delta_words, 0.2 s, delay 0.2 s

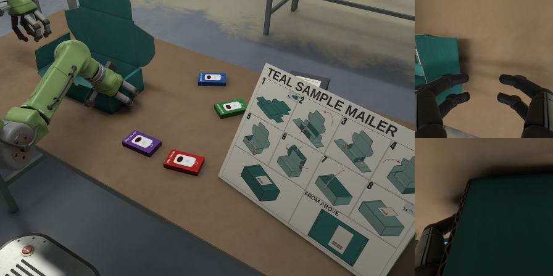R -250 700 967, 36 82 44, -82 6 57, 13, tips 18 -16 131, 18 13 127, -18 7 128, -18 -15 130. L -565 608 1162, 21 97 -14, -82 25 51, 48, tips 18 32 131, 18 -32 131, -18 -32 131, -18 32 130. Base. Camera 1494, 0 67 74, 100 0 0

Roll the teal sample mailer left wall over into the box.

R down 2 tipaway 0 close 3t500504498i500500500m500493495r500505498 L right 65 down 22 near 39 tipaway 4 tipright 2t500500500i500500500m500500500r500500500 B500500500
